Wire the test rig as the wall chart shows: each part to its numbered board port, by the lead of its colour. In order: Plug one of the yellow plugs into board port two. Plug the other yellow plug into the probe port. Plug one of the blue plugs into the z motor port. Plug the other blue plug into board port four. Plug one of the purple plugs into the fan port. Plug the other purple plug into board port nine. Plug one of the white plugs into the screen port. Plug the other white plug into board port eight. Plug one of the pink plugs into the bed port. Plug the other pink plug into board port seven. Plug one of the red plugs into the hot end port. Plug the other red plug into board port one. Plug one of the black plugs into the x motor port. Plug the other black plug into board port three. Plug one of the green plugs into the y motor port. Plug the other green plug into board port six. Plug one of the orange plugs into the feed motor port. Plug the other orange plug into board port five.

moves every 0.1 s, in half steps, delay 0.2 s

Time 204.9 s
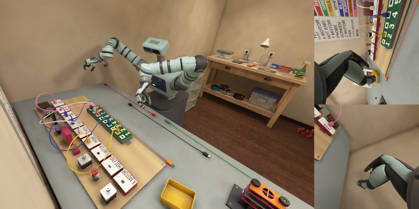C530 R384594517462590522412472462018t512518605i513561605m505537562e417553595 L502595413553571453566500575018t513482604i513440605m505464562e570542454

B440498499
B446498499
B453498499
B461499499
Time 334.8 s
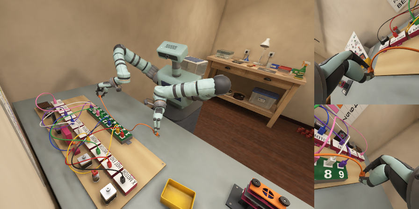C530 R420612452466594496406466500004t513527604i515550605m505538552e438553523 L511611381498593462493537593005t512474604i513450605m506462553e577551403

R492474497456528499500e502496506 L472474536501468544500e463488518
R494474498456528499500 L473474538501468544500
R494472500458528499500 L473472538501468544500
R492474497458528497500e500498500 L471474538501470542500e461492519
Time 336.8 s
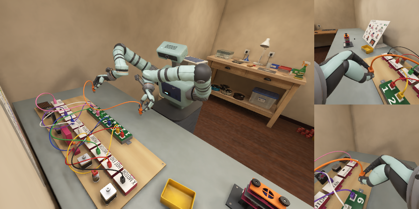C530 R415598448454571447425500566004t515527604i513550605m506538552e437553526 L493598400454571447425500566005t512474604i513450605m506462553e559546413

hold
hold
hold
hold
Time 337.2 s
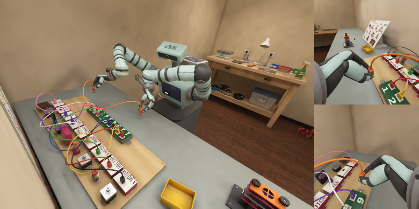C530 R415598448454571447425500566004t514527604i514550605m506538552e437553526 L493598400454571447425500566005t512474604i513450605m506462553e559546413

hold
L502498502
hold
hold
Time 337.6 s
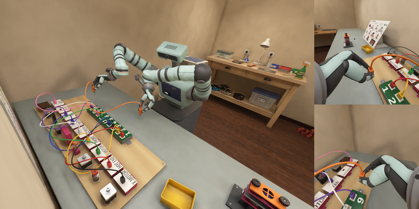C530 R415598448454571447425500566005t513527604i514550605m506538552e437553526 L493598400454571447425500566005t512474604i513450605m506462553e559546413

hold
hold
hold
hold
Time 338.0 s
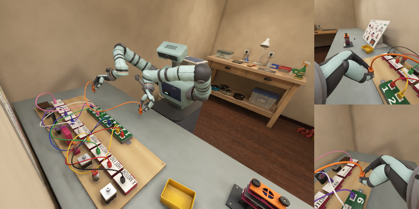C530 R415598448454571447425500566005t513527604i514550605m506538552e437553526 L493598400454571447425500566005t512474604i513450605m506462553e559546413

hold
Rt502514496 B501499500
B507494500
Lt503486496 B518484500
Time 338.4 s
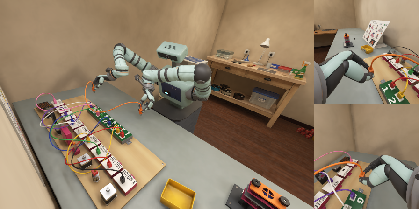C530 R415598448454571447425500566005t513527604i514550605m506538552e437553526 L493598400454571447425500566005t512474604i513450605m506462553e559546413

B528475500
B536468501
B538466500
B535469500
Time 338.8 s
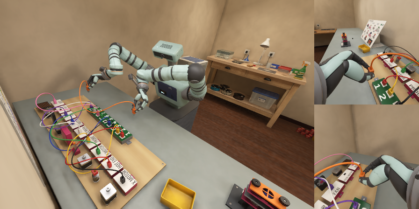C530 R400598446454571447425500566005t513526604i514550605m506538552e422554523 L478598398454571447425500566005t513474604i513450605m506462553e544546411

B527476500
B516486500
hold
hold
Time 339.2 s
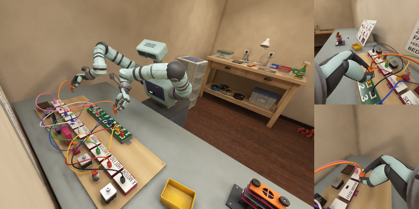C530 R382599444454571447424500566005t513526604i514550605m506538552e406553522 L460598396454571447425500566005t513474604i513450605m506462553e529545409

hold
Rt503514496
hold
hold
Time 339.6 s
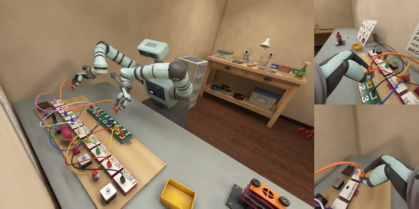C530 R385598444454571447425500566005t513526604i514550605m506538552e406553522 L462598396453571447425500566005t513474604i513450605m506462553e528546409

hold
hold
hold
hold
